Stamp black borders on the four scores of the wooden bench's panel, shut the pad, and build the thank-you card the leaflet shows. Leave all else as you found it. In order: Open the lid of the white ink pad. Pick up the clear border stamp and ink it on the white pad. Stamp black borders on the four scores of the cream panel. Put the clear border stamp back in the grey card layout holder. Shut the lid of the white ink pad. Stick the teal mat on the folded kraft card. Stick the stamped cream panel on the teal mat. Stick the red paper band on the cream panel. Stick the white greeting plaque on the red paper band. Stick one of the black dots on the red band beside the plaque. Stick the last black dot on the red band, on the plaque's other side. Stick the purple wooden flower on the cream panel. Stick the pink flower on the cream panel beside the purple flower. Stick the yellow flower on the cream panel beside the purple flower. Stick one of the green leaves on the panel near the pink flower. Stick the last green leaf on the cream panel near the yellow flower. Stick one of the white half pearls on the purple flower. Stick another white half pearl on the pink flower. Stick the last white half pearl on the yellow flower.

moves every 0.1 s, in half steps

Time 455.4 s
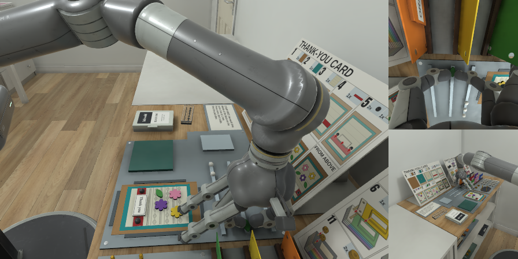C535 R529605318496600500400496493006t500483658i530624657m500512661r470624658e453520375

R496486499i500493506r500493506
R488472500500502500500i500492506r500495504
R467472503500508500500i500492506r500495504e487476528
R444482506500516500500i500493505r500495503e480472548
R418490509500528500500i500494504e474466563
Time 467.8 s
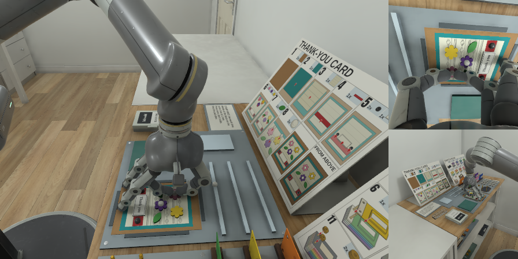C535 R492605337496600500400496492005t500483658i530608669m500511660r470608670e434502408

hold
Rt500501499m500498499
R498500500t500500501m500499500
R498498500t500498500m500502500
R500492500t500497500m500503500
R506474503t500496500m500505500
R517462507t500492500i500505496m500511500r500505496
R541472512t500494500i500511492m500510500r500511492
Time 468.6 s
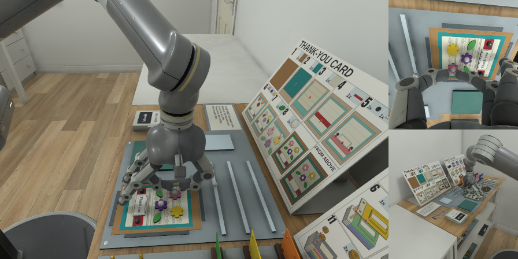C535 R493601338496600500400496492012t500479658i530608669m500514660r470608669e433500407

R566488516i500512491r500513491
R583498523i500510493r500510493
R585500525i500506495r500506495
R562508518i500504497
R535514509r500502498
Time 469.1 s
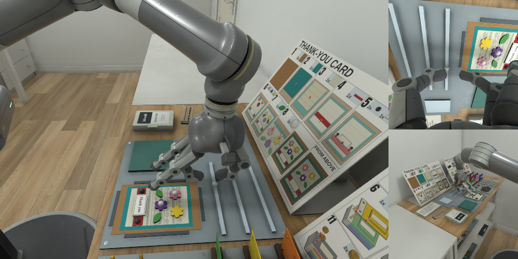C535 R513599344494600499400494492026t500474658i530623658m500523660r470622659e440508402

R516510504r500503497
R508504503r500504496
hold
hold
hold
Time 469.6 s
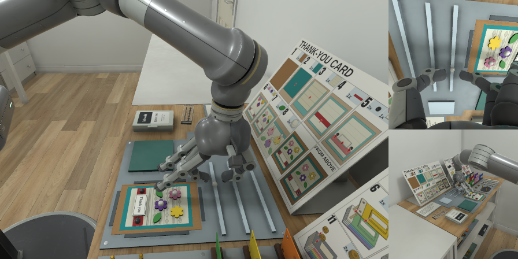C535 R515601344495600500400495492026t500474658i530625657m500523660r470622660e441510402

hold
hold
R500510500t500505500m500495500r500503497
R498518500
R498518500t500505500m500495500
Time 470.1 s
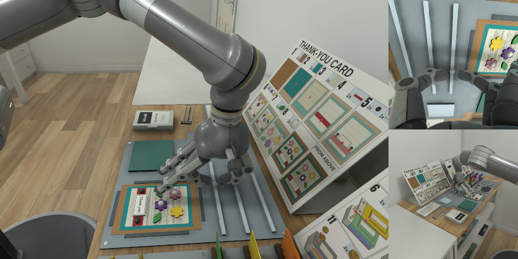C535 R515604344495600500400495492019t500478658i530625657m500519660r470621660e441511402

R500512500t500504500m500495500
R500508500m500495500
R500506500t500503500m500495500
R500502500t500504500m500495500
Rt500504500m500495500
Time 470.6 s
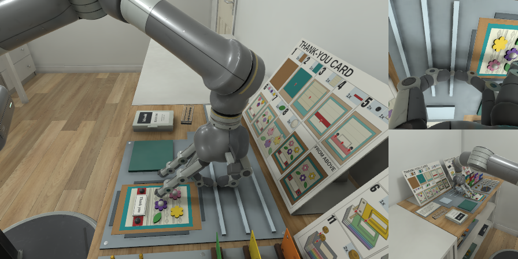C535 R515605344495600500400495492008t500482658i530625657m500513660r470621660e442512402

Rt500504500m500495500
Rt500501499m500500499
Ri500499501m500497497r500503498
R500498500t500501498i500496504m500496497r500499500
R498488500t500502499i500494505r500497503
R492476497i500494505r500493506
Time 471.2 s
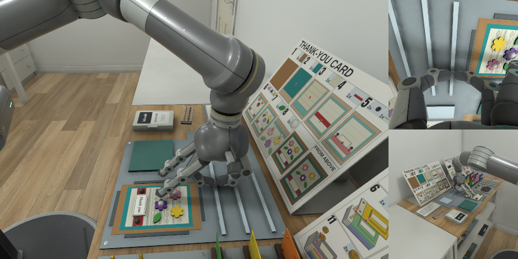C535 R515604344495600500400495492005t500483658i530621660m500511660r470620661e441511402

R478472486i500494504r500492506
R462476472i500494505r500496503
R443488453i500494504m500496499r500499501e488474500
R429498436i500495504r500497502e491476495
R431502437i500498501r500498501
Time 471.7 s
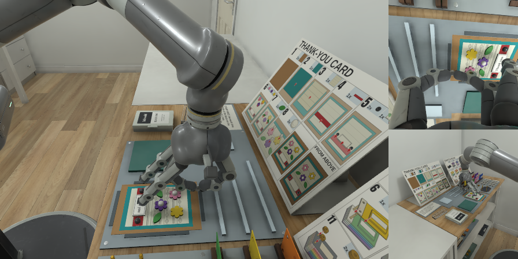C535 R503600334496600500400496492005t500483658i530612667m500511660r470614666e438504402

R444506447i500498501r500499500
R464520468i500499500r500498501
R482532485i500498501r500496502
R495526493
R498512498
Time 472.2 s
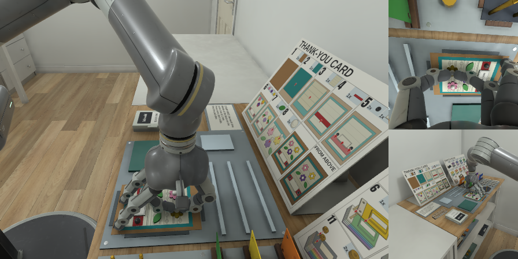C535 R494605326495600500400496492005t500483658i530609668m500511661r470608669e439503399

R498506500
R500506502
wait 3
Rt500501499m500498499
R500502502t500500501m500499500
R500498502t500498500m500502500
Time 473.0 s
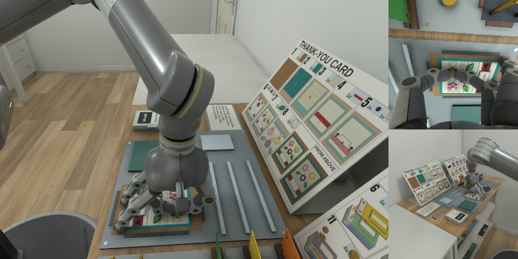C535 R494605326496600500400496492005t500483658i530609669m500511660r470608669e439503399

R500492500t500497500m500503500
R498476500t500495500m500505500
R497458504t500490500i500507495m500512500r500508495
R494450513t500487501i500511492m500515500r500511492
R488450522t500491501i500512491r500512492
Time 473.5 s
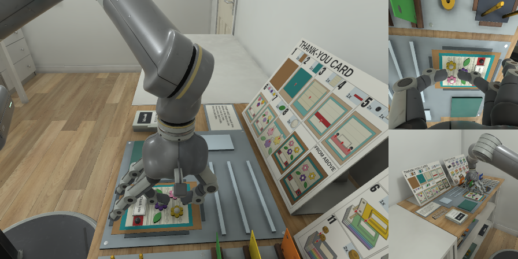C535 R493599327496600500400496492021t500476658i530613666m500519660r470612667e436499400

R482448536t500495500i500508493r500509493
R477448545i500505496r500506495
R478458539
R485472530i500502499
R493484517r500505496
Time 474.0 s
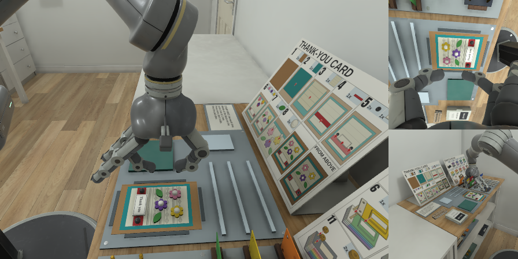C535 R488585337496600499400496492037t500469658i530625657m500528661r470621660e426490407

R497492508
Rt500501500r500503497
hold
Ri500501499
hold
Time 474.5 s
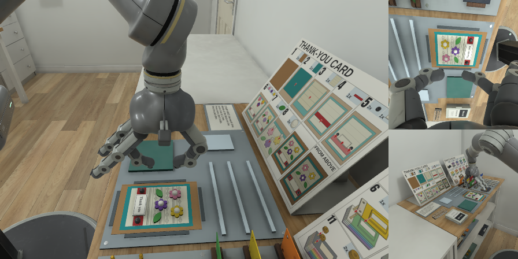C535 R487584338495600500400495492036t500469658i530624658m500528661r470625657e425490408

hold
Ri500502498
hold
hold
hold
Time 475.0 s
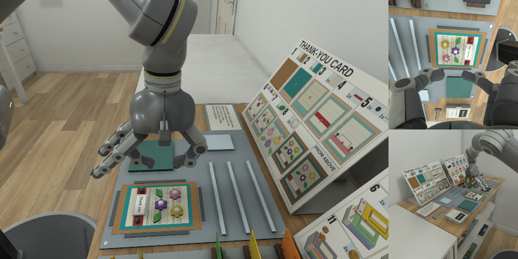C535 R487584338495600500400495492036t500469658i530623659m500528661r470625657e425490408

done
